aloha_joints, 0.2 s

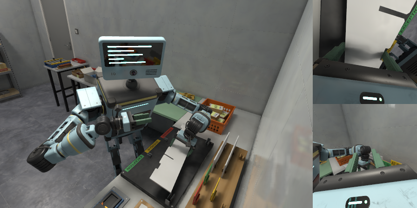R joints 84 53 -43 139 -97 26 3, 388 -42 430, 25 97 5, 96 -26 11, 40. L joints 85 46 -58 116 -88 101 10, 401 182 137, -23 -21 -95, -79 -52 31, 108. Torso joints 418. Base. Camera 992 -377 885, -74 47 -48, 51 86 4
[1.476, 0.804, -1.015, 2.025, -1.533, 1.763, 0.173, 0.98, 1.465, 0.917, -0.742, 2.431, -1.688, 0.445, 0.051, 0.37, 0.418, 0.000, 0.000, 0.000]

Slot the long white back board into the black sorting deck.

[1.445, 0.799, -0.978, 1.972, -1.404, 1.746, 0.192, 0.89, 1.545, 0.814, -0.889, 2.395, -1.719, 0.586, -0.178, 0.37, 0.418, 0.000, 0.000, 0.000]
